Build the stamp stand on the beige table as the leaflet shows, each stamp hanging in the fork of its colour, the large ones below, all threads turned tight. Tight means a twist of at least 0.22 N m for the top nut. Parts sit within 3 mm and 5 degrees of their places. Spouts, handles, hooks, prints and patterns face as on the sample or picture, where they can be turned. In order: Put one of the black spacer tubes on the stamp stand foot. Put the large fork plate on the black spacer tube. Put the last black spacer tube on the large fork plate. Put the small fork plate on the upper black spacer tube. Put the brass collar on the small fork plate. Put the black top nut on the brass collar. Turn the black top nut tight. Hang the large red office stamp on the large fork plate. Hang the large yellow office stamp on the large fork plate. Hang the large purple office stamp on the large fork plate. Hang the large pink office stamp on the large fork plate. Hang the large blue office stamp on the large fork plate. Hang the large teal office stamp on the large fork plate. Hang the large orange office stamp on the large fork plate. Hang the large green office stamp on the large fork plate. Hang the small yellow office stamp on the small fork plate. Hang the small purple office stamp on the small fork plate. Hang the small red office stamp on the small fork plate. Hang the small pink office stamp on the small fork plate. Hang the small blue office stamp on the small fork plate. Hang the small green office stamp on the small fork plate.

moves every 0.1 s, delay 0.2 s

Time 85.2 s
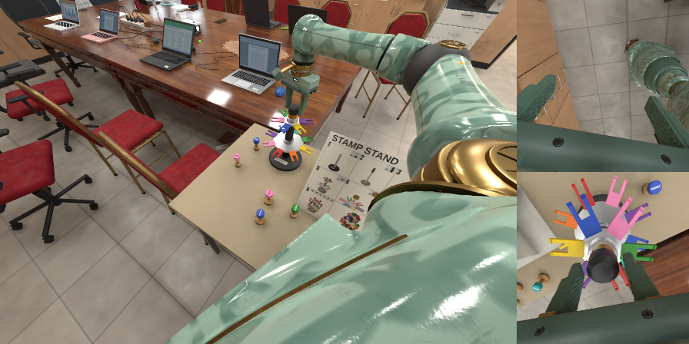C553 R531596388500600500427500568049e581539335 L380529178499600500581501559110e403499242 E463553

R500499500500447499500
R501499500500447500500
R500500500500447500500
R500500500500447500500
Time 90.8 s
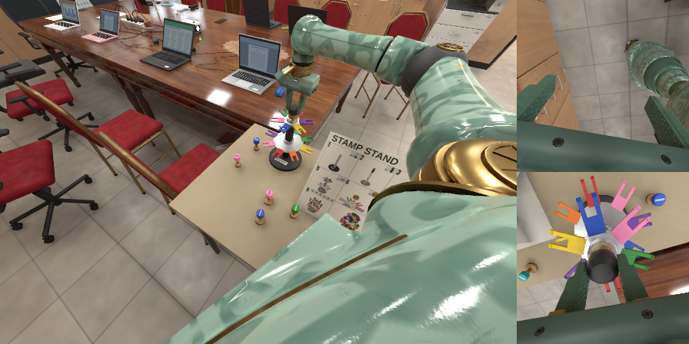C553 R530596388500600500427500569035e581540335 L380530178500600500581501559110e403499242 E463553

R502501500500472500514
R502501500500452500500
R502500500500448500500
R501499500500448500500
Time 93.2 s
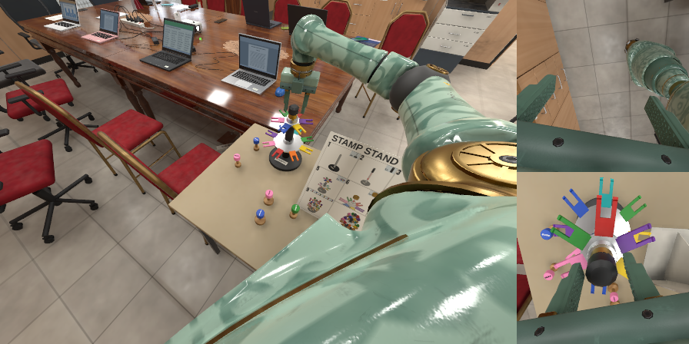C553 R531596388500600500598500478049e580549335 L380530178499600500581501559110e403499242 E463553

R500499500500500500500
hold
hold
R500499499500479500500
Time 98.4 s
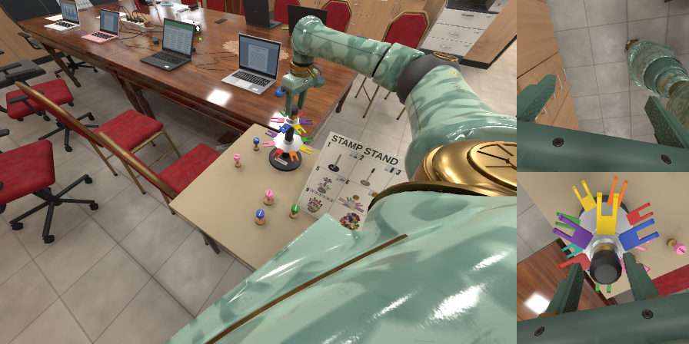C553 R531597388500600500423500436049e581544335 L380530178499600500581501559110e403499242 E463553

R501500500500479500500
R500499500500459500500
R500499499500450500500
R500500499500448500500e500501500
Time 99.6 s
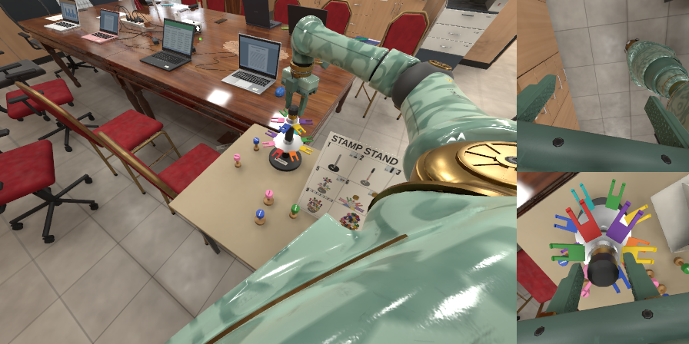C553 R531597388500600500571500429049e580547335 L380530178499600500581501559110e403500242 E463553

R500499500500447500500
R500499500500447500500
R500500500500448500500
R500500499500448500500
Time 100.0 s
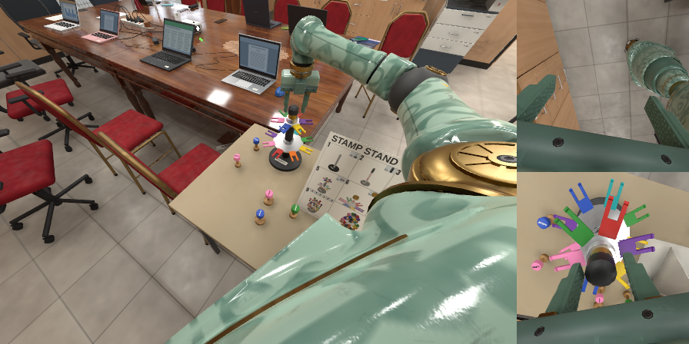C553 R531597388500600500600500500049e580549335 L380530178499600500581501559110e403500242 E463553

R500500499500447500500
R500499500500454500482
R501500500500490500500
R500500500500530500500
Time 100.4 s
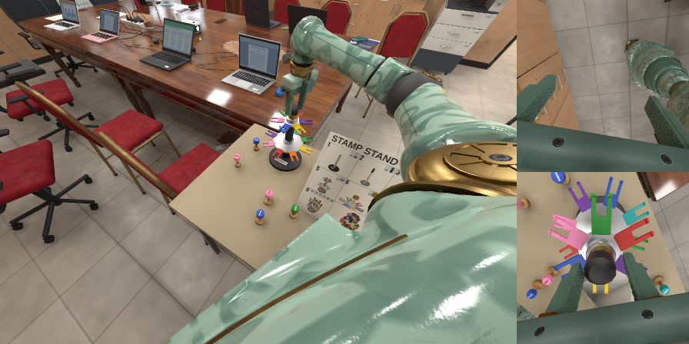C553 R531597388500600500572500570049e579552334 L380530178499600500581501559110e403499242 E463553

R502500501501550500500
R502500502501554500500
R502500502500554500495
R503500502500555500500
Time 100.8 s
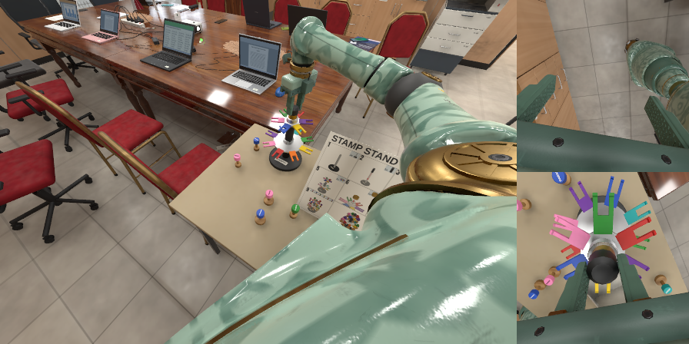C553 R530597388499600500585501553035e579551335 L380530178500600500581501559110e403500243 E463553

R503500502500555500500
R503500502500555500500
R503500502501555500500e503491500
R503500502501555500500
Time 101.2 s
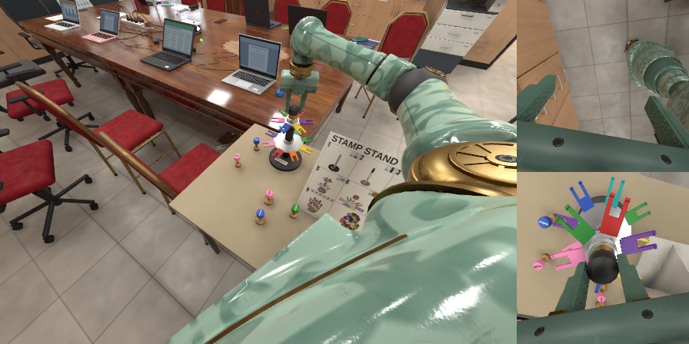C553 R530597388500600500598500479035e580549335 L380530178500600500581501559110e403500243 E463553

R503500502501554500500
R503500502501555500500
R504500501501555500500
R504500501501555500500
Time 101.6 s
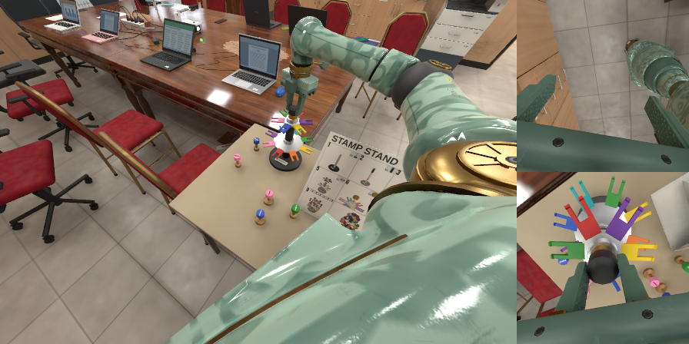C553 R530597388500600500555500417035e580546335 L380530178500600500581501559110e403500243 E463553

R504500501501554500500
R504500501501555500500
R504500501501555500500
R504500501500555500500
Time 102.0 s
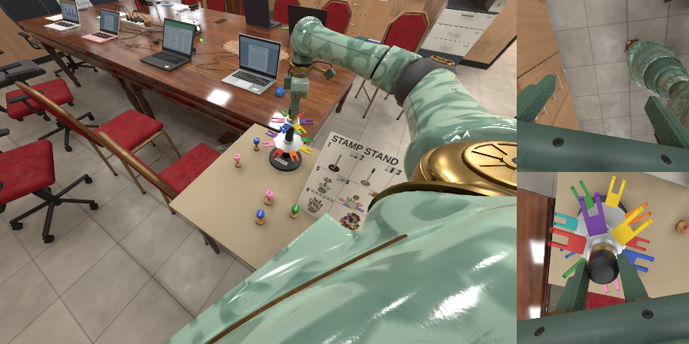C553 R530597388500600500481500402035e581545335 L380530178500600500581501559110e403500242 E463553

R504500501500555500500
R504500500500554500500
R503500500500554500500
R503500500500555500500
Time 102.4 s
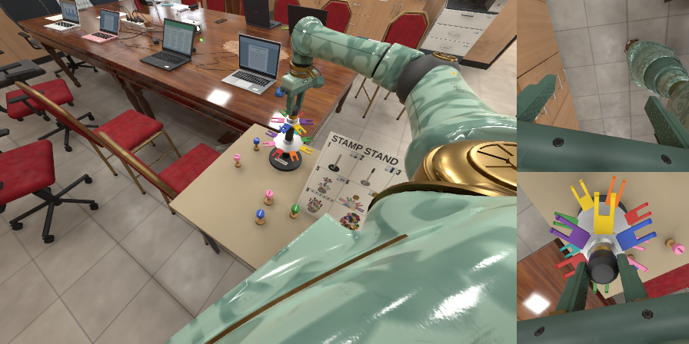C553 R530597388500600500417500444035e581543335 L380530178500600500581501559110e403500243 E463553

R503500500500555500500
R503500500500554500500e501493500
R503500500500554500500
R503500500500551500500
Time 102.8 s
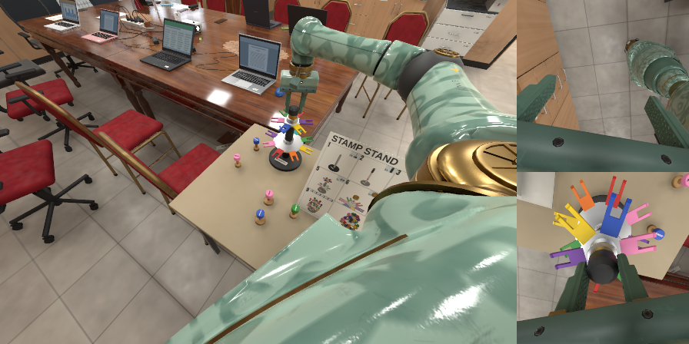C553 R530597388500600500402500518035e581542335 L380530178500600500581501559110e403500242 E463553

R503500500500533500500
R503500500501514500500
hold
hold
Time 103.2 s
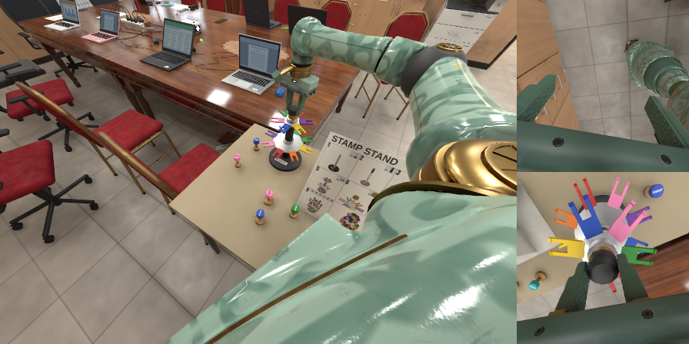C553 R530597388500600500432500574035e581540335 L380530178500600500581501559110e403500243 E463553

R502500500500523500500
R502500500500537500500
R502500500500510500500
R502500500500472500514
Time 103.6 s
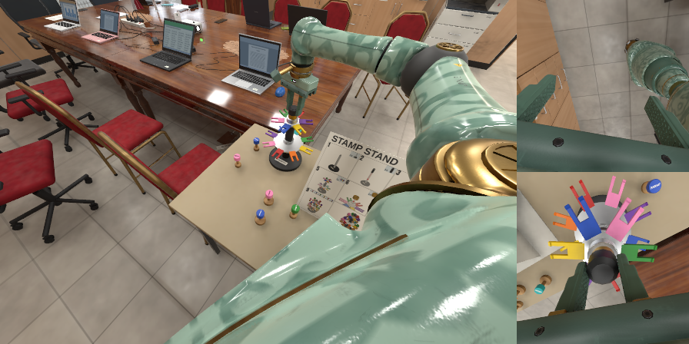C553 R530597388500600500443500582035e581540335 L380530178500600500581501559110e403500242 E463553

R502500500500453500500
R501500500500448500500
R501500500500447500500
R500500500500447500500
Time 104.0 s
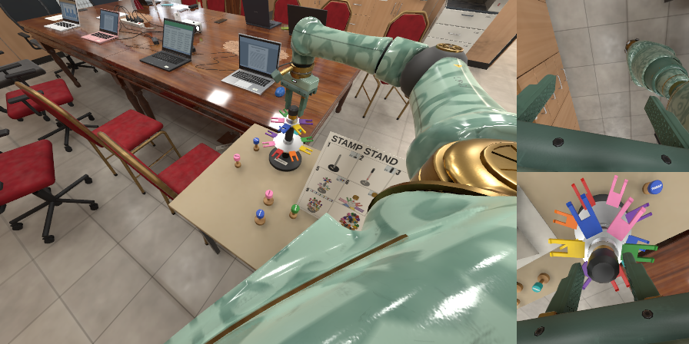C553 R531597388500600500427500569049e581540335 L380530178499600500581501559110e403500242 E463553

R500499500500447500500
R500499500500447500500
R500499500500447500500e500500500
R501500499500447499500
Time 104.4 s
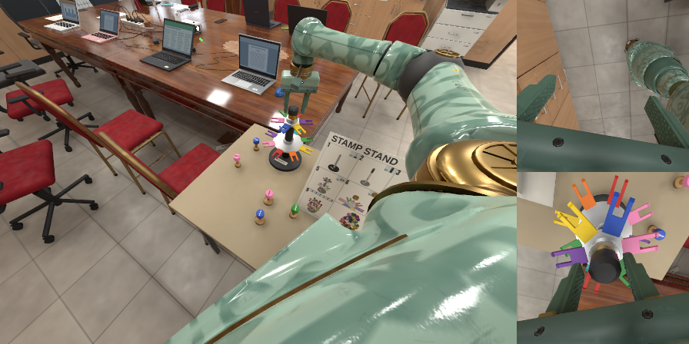C553 R531597388500600500400500497049e581542335 L380530178499600500581501559110e403500242 E463553

R501500499500448499500
R500500499500447500500
R500499500500447500500
R500499500500447500500
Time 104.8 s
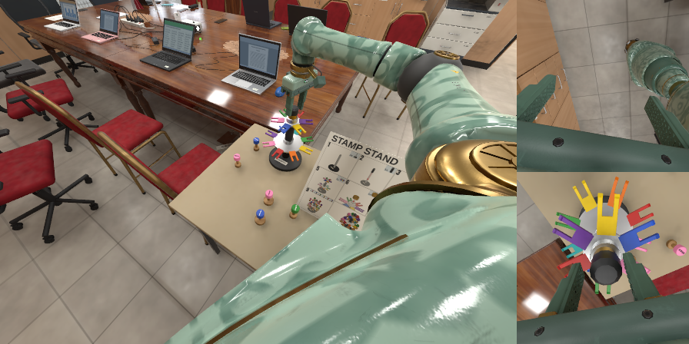C553 R531597388500600500430500428049e581543335 L380530178499600500581501559110e403500242 E463553

R500500500500447500500
R500500500500447499500
R501499500500448499500
R500499500500448500500
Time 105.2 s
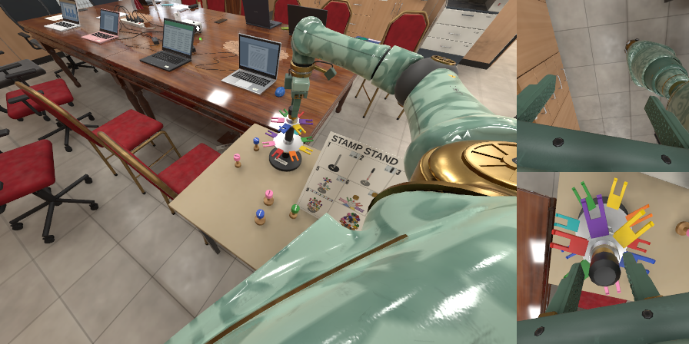C553 R531597388500600500501500400049e581545335 L380530178499600500581501559110e403499242 E463553

R500500500500447500500
R500500499500447500500
R500499499500447500500
R500499500500447500500
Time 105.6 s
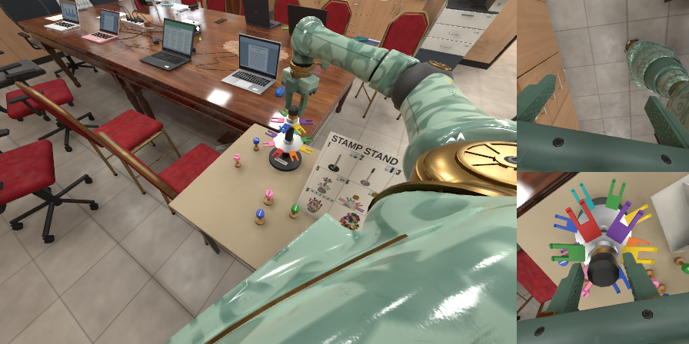C553 R531597388500600500571500429049e580547335 L380530178499600500581501559110e403499242 E463553

R500500500500448500500
R500500500500447500500
R501500499500447499500
R501499499500447500500
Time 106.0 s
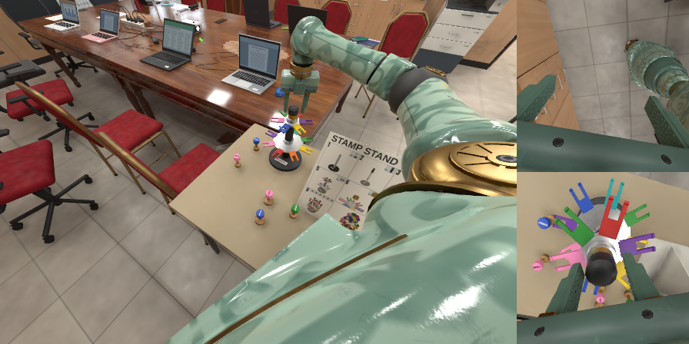C553 R531597388500600500600500499049e579550335 L380530178499600500581501559110e403499242 E463553

R500499499500447500500
R500499500500454500482e499502500
R500500500500490500500
R501500501501530500500
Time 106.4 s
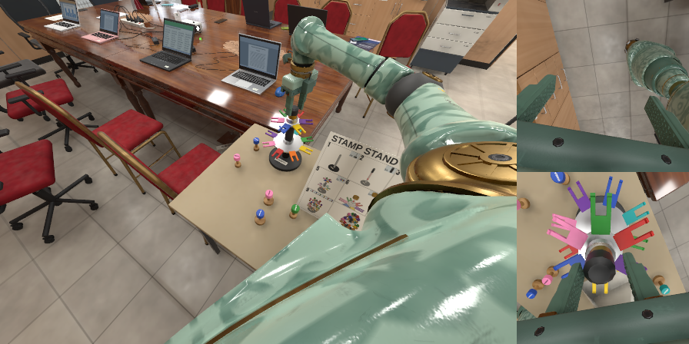C553 R531597388500600500572500569049e579552334 L380530178499600500581501559110e403499242 E463553

R502500502501550500500
R502500502500554500494
R502500502500555500500
R502500502501555500500
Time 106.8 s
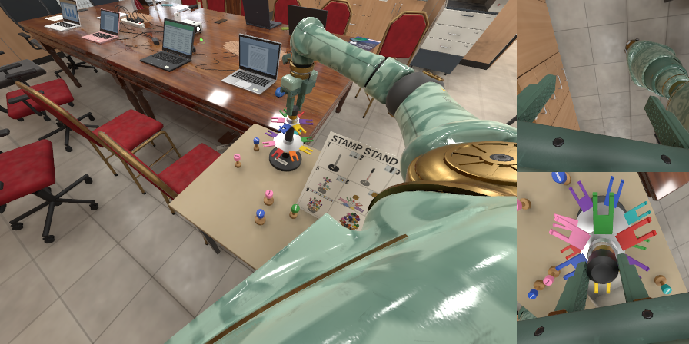C553 R530597388500600500584500554035e579551335 L380530178499600500581501559110e403500243 E463553

R503500502501555500500
R503500502501555500500
R503500502501555500500
R503500502501555500500
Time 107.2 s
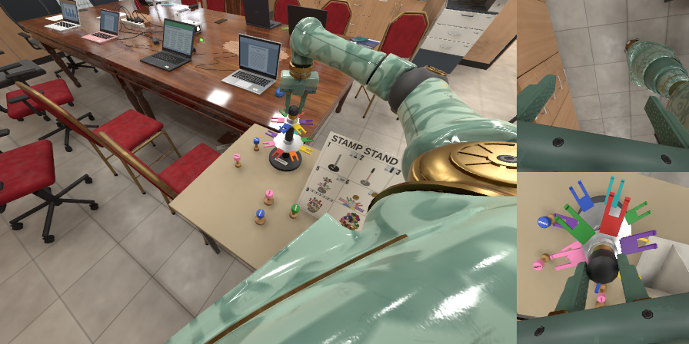C553 R530597388500600500598500479035e580549335 L380530178500600500581501559110e403500243 E463553

R503500502501555500500
R504500502501551500500
R504500502501533500500
R504500502501513500500
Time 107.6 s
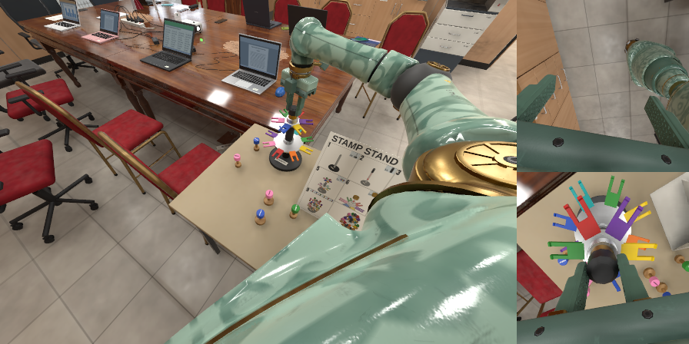C553 R530597388500600499554499416035e580547335 L380530178500600500581501559110e403500243 E463553

R504500501501504500500
hold
hold
R504500501501522500500
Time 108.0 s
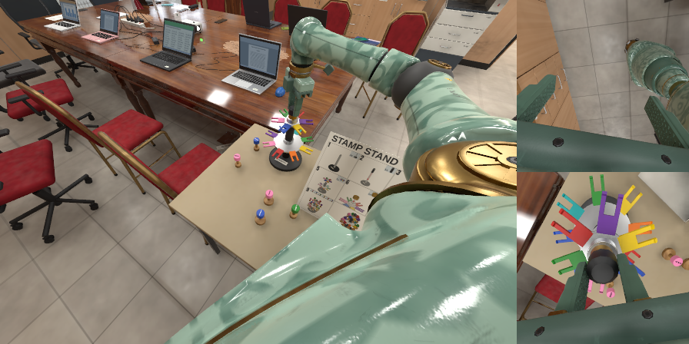C553 R530597388500600499529499404035e580547335 L380530178500600500581501559110e403500243 E463553

R504500501501543500500
R504500501501553499500
R504500501501553499500
R504500501501554499500e502492500
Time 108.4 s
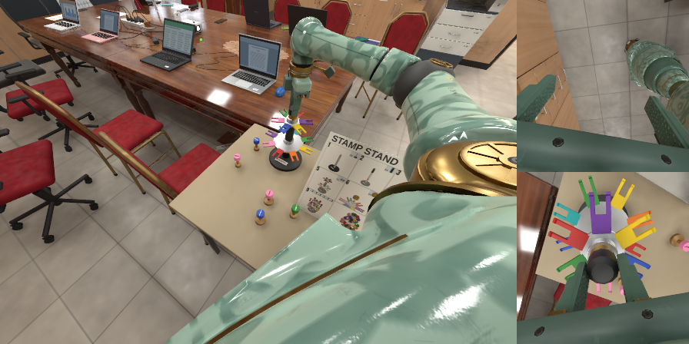C553 R530597388499600499500499400035e581546335 L380530178500600500581501559110e403500242 E463553

R504500501500554500500
R504500500500554500500
R504500500500553500500
R504500500500554500500
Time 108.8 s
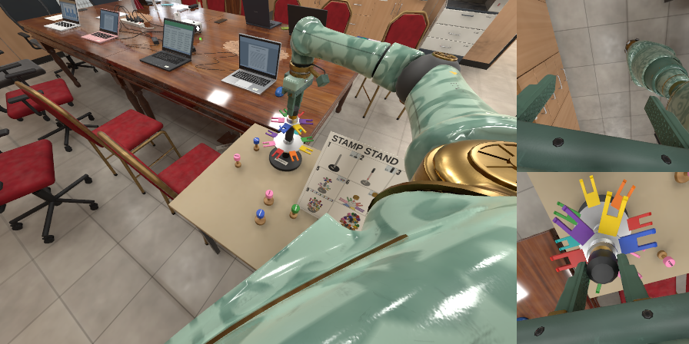C553 R530597388499600500430499428035e581543335 L380530178500600500581501559110e403499242 E463553

R504500500500554500500
R503500500500554500500
R503500500500553500500
R503500500500553500500
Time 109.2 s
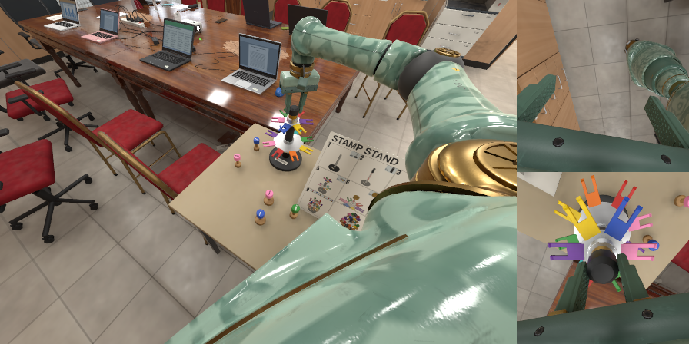C553 R530597388500600500400500496035e581542335 L380530178500600500581501559110e403499242 E463553

R503500500500554500500
R503500500500554500500
R502500500500550500500
R501500500500481500500
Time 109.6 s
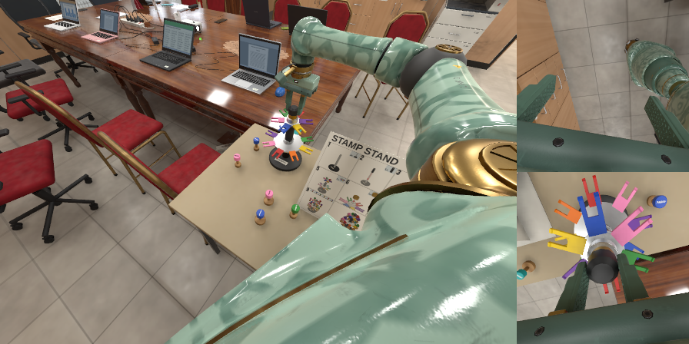C553 R530597388500600500425500566035e581540335 L380530178500600500581501559110e403499242 E463553

hold
hold
hold
hold
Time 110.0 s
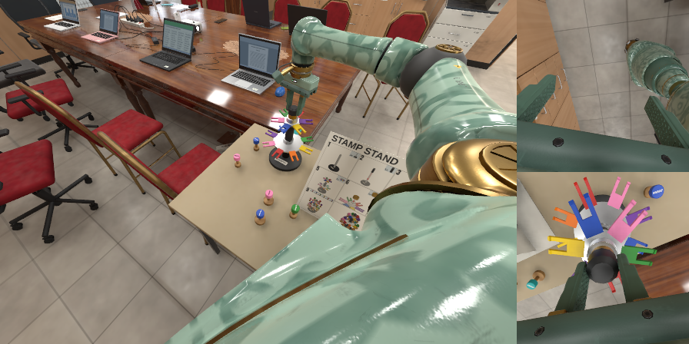C553 R530597388500600500427500568035e581541335 L380530178499600500581501559110e403499242 E463553

R500500499500507500490
R500500499500514500500
R500500499500517500500
R500500500500518500500
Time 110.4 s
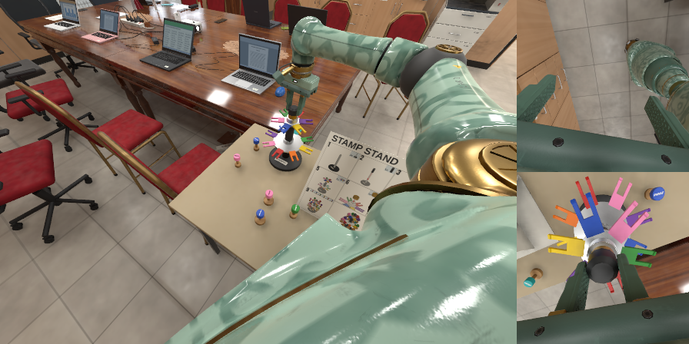C553 R530597388500600500428500570035e581541335 L380530178499600500581501559110e403499242 E463553

R500500500500518500500
R500500500500517500500
R500500500500514500500
R500500500500510500500
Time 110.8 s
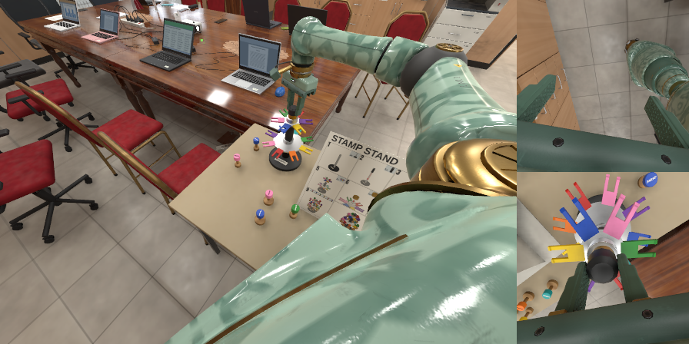C553 R530597388500600500447500585035e581540335 L380530178499600500581501559110e403499242 E463553

R500500500501508500500
R500500500501507500500
R500500500500507500500
R500500500500507500500
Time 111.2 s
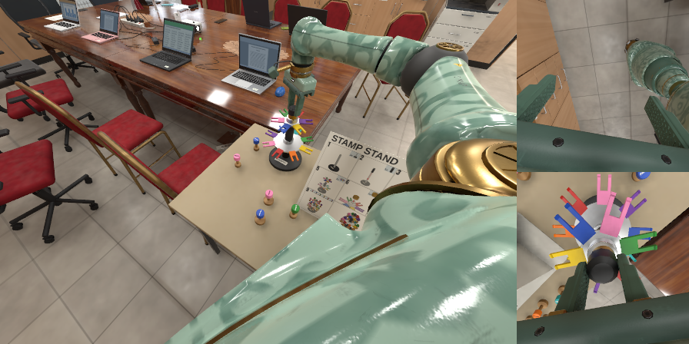C553 R530597388500600500459500591035e581540335 L380530178499600500581501559110e403499242 E463553

R500500500500506500500
hold
hold
R500500500500501500513
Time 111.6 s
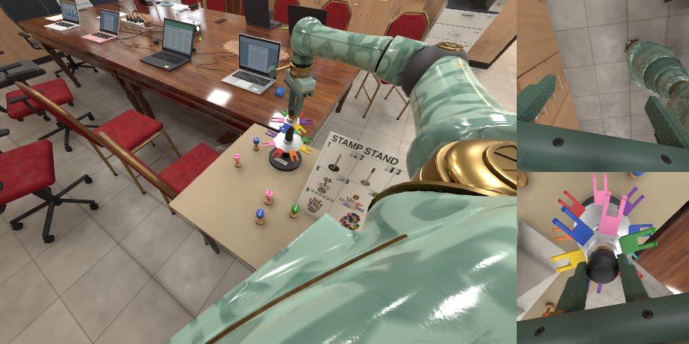C553 R530597388500600500466500594035e581540335 L380530178499600500581501559110e403499242 E463553

hold
hold
hold
R500498500
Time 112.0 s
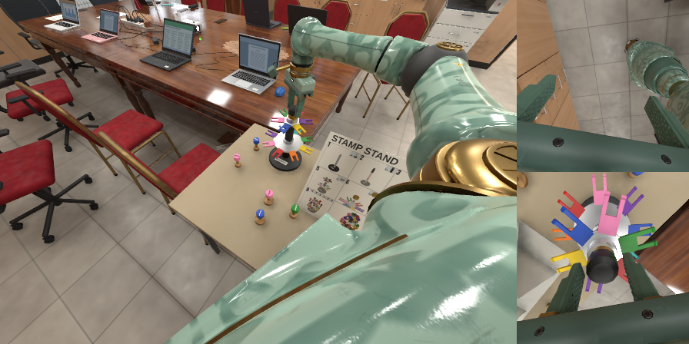C553 R530597388500600500467500594048e581540335 L380530178499600500581501559110e403499242 E463553

R500495500
R501490500
R503482499
R508477500499497500500
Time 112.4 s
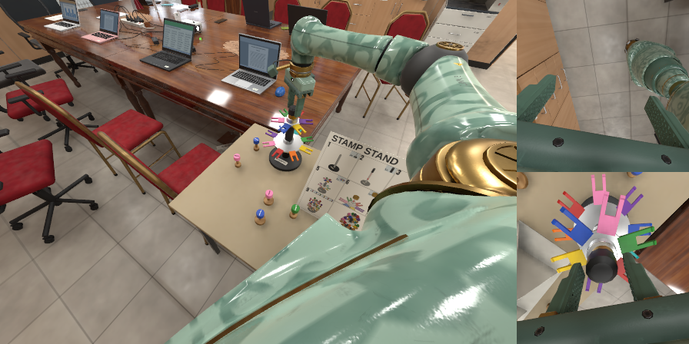C553 R530596388501600500467500594048e580539335 L380530178499600500581501559110e403499242 E463553

R522480501498491499500
R538489501497486497500
R551500497495480497500
R556510490493476497503
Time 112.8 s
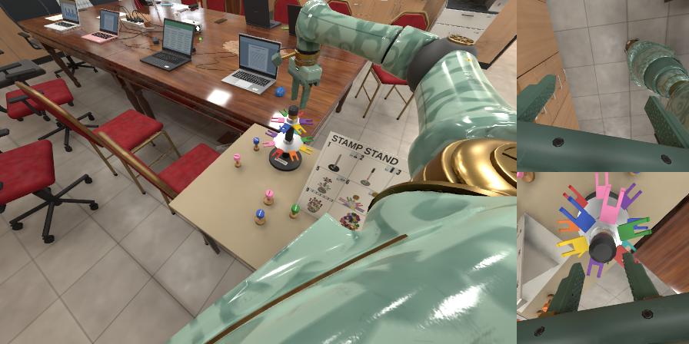C553 R535588388501600499462502592048e583537334 L380530178500600500581501559110e403499242 E463553

R555518481493474496500
R553523474492473496500
R552525471492473497500
R551526471491473498500
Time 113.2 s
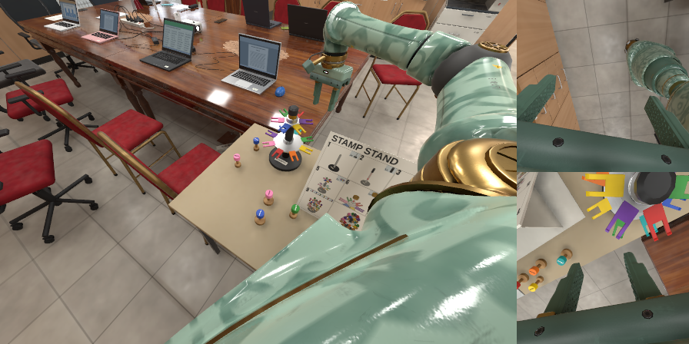C553 R557592384507599492434511574051e593538328 L380530178499600500581501559110e403499242 E463553

R552526470490473499500
R551526471490473499500
R551526471489474500500
R551525471489474500500
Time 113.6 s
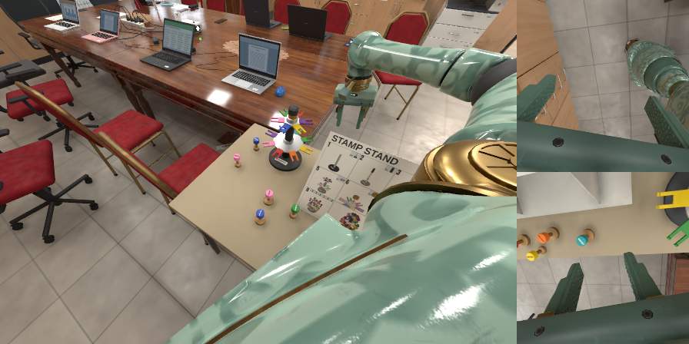C553 R579603372515598484411520541051e605538317 L380530178499600500581501559110e403499242 E463553

R551525471489474501500
R552525470488474501500e512498484
R552525471487474502500e510500487
R551525471487474503500e508502489
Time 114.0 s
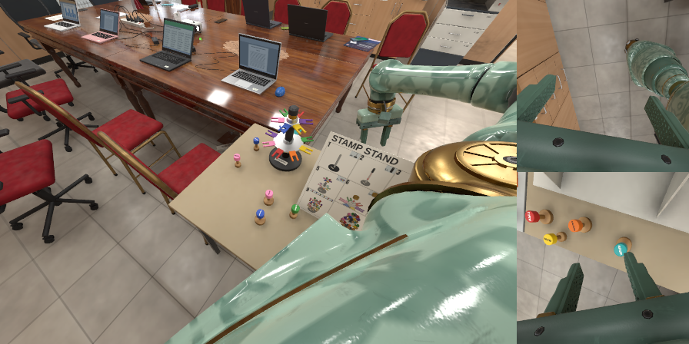C553 R601614360522594476403523501051e612536309 L380530178499600500581501559110e403499242 E463553

R551525472487475503500
R551525471486475503500
R549523473487476503500
R547521476488478503500
